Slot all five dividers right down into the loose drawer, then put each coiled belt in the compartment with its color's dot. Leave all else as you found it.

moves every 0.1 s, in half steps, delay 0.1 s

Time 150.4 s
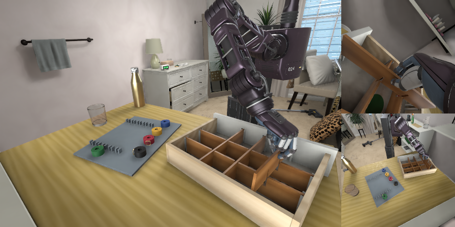C523 R566573342501600494564494423001t514531604i521544605m505545605r491536547l482535543e543484408

hold
R500506500500500498500t503523490i496488495m500490494
R500514500503500494500t504532483i494483492m499485491
R500518500t505533482i494482491
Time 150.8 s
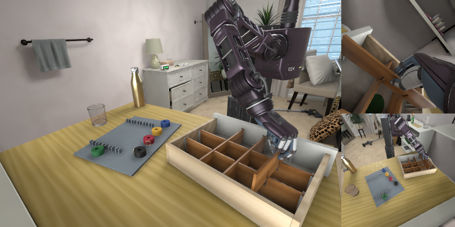C523 R566574342502600494564494423000t514532605i521544605m507544605r491536547l482535543e543485408

R502520500t504533481
R504520501
R502518500
R502518500
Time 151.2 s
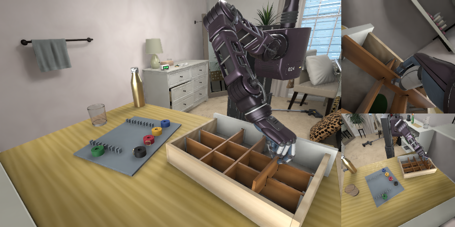C523 R566577342504600495564494423000t513532604i520545606m505545605r491536547l482535543e542488407

R502518500m498484491
R502512500
hold
hold
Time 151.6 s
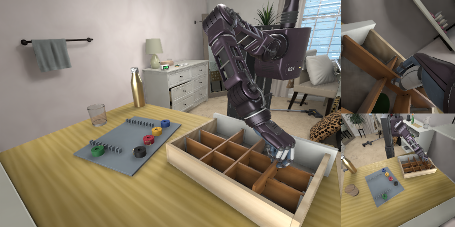C523 R566579342503600495564494423000t513533604i520545606m506545606r491536547l482535543e541490407

hold
R502508500502500500500
R502514500502500498500
R500518500
R502518500
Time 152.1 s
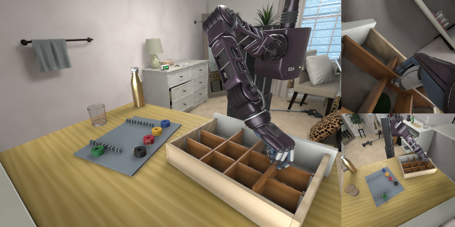C523 R566581342504600496564494423000t513533604i520545606m506545606r491536547l482535543e541492406

R502518500
R502518500
R502518500
R502516500
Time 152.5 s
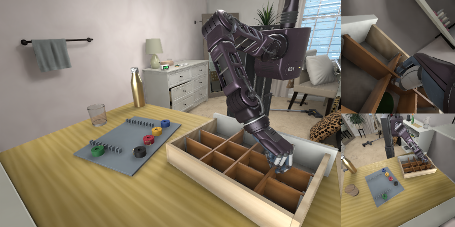C523 R566584342504600496564494423000t513532604i520544605m506545606r491536547l482535543e541495406

R502514500
hold
hold
R502516500497500506500
R502518500495500509500
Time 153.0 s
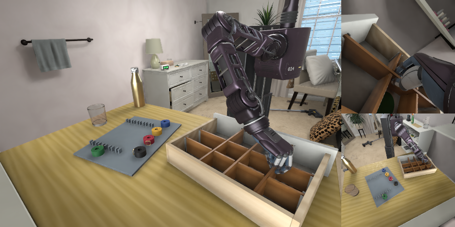C523 R566585342504600495564494423000t513532604i520544605m506545605r491536547l482535543e540495406

R500518500495500509500t504532482i496483491m498484490
hold
hold
hold
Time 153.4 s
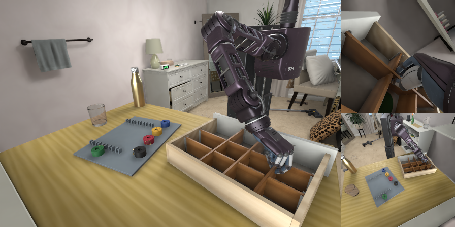C523 R566585342500600492564494424000t512532604i518544605m505544605r491536547l482535543e540495406

R500510500t504525488i498487494m500487493
R500504500t501509497i500495498m500495498
R502502500t500499500i500501500m500501500
R500500500t501497500i500503500m501503500
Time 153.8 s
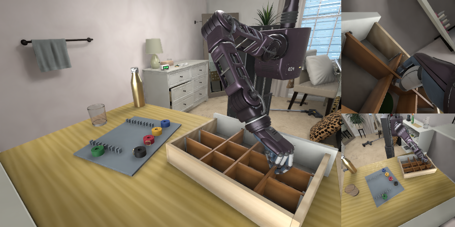C523 R566584342500600492564494424002t512531604i519545605m504545606r491536547l482535543e540494406

R502498500t500496500i500505500m500505500
Rt501493500i500509500m501509500r500499503l501498502
Ri501507500m501507500l500498505
Rt500497500i501504500m501504500r500498506l500499503
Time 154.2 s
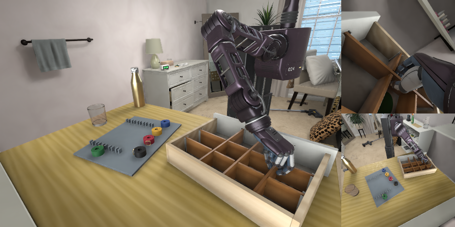C523 R566584342500600492564494423016t513525604i519553605m505553605r491535549l482533545e540494406

R502498502r500499503l500500502
Rt500501500l501500501
Rr500500502
R502488500l500500501
R502472500l500500501
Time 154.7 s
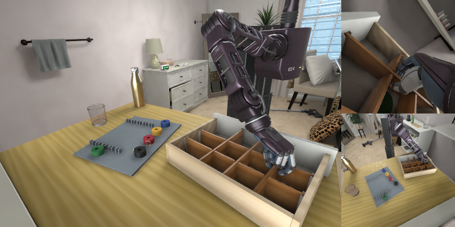C523 R566584342500600492564494423017t512525604i519554605m505554605r491534553l482533547e540494407

R502446500r500500502l500500501
R502422502l500500501
R502414502l500500501
R502426502l501500501
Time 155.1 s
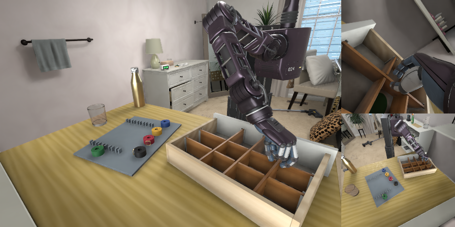C523 R566573342500600492564494424017t513525604i520554605m505554605r491534555l482533548e543483409

R502454500l501500501
R502478500
Rl500500501
hold
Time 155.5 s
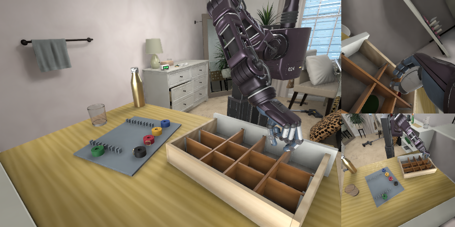C523 R566565342500600492564494423017t513525604i520554605m505554605r491534555l482533549e545478410

hold
Rt500499501i500502501m500499499
Rt500492502i500510502m500493495
Rt500480502i498523502m499484480
Rt500471499i495529499m500483467
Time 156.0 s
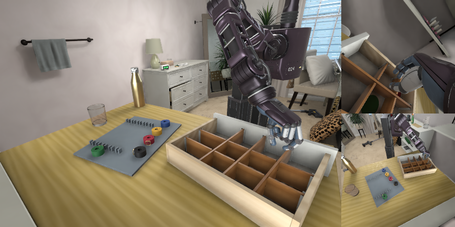C523 R566565342500600492564494423025t512517606i519564608m505546599r491534555l482533550e545478410

Rt500472497i495525496m500490465
Ri495514496m501497479
Rm501499491
Rm500500496
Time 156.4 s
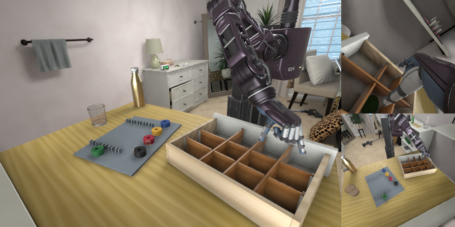C523 R566565342500600492564494423058t512490604i513586605m505536566r491534555l482533550e545478410

Rm500501497
hold
R493500503498502500500t500511501i499488500
R480498509495506503500
R458498520493512507500t500510501i500492501
